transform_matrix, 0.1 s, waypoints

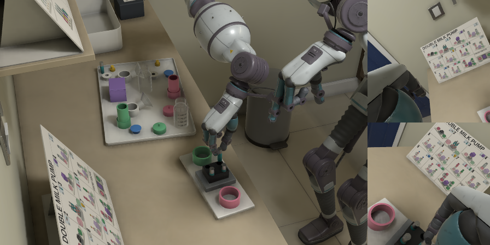R 689 50 117, 0 -1 -100, 100 8 0, 0, tips 21 42 153, 24 71 155, 9 55 79. L 645 295 413, 0 0 -100, -100 0 0, 83, tips 22 14 152, 22 -126 154, 8 -54 93. Base. Camera 1371 1058 1213, -38 -67 -64, -87 50 -1
right matrix: -0.083 0.997 -0.003 0.689 0.996 0.083 -0.014 0.050 -0.013 -0.004 -1.000 0.117; gripper: 0.000; thumb: 0.021 0.042 0.153; index: 0.024 0.071 0.155; middle: 0.009 0.055 0.079
left matrix: 0.001 -1.000 0.003 0.645 -1.000 -0.001 -0.001 0.295 0.001 -0.003 -1.000 0.413; gripper: 0.083; thumb: 0.022 0.014 0.152; index: 0.022 -0.126 0.154; middle: 0.008 -0.054 0.093
base: 0.000 0.000 0.000

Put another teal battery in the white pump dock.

right matrix: -0.083 0.997 -0.004 0.689 0.996 0.083 -0.015 0.050 -0.015 -0.005 -1.000 0.116; thumb: 0.023 0.054 0.149; index: 0.026 0.058 0.150
left matrix: 0.000 -1.000 0.000 0.644 -1.000 0.000 0.001 0.296 -0.001 0.000 -1.000 0.414; gripper: 0.084; index: 0.022 -0.130 0.153; middle: 0.008 -0.054 0.094
